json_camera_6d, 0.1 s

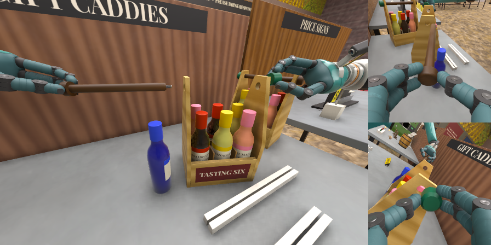R 227 -105 294, -100 6 -6, -8 -91 40, 20, tips 0 -19 145, 12 17 146, -12 20 146. L -235 -69 236, 93 28 24, 10 43 -90, 18, tips 0 17 145, 12 -17 146, -12 -19 146. Base. Head -11 26. Camera 293, 0 -90 -43
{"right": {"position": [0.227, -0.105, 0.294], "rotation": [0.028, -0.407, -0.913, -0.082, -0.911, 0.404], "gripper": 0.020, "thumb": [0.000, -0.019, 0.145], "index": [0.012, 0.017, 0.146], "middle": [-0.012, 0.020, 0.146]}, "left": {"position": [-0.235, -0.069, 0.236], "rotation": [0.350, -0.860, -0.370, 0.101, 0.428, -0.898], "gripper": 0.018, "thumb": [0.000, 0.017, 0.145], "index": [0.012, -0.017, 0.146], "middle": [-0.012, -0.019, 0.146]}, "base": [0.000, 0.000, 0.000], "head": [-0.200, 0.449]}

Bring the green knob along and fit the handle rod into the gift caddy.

{"right": {"position": [0.224, -0.092, 0.294], "rotation": [0.077, -0.266, -0.961, -0.070, -0.963, 0.261], "gripper": 0.005, "thumb": [0.000, 0.002, 0.136], "index": [0.012, 0.003, 0.142], "middle": [-0.012, 0.000, 0.138]}, "left": {"position": [-0.233, -0.072, 0.247], "rotation": [0.349, -0.860, -0.371, 0.103, 0.429, -0.898], "gripper": 0.003, "thumb": [0.000, -0.003, 0.136], "index": [0.012, -0.004, 0.142], "middle": [-0.012, 0.002, 0.138]}, "base": [0.000, 0.000, 0.000], "head": [-0.200, 0.449]}
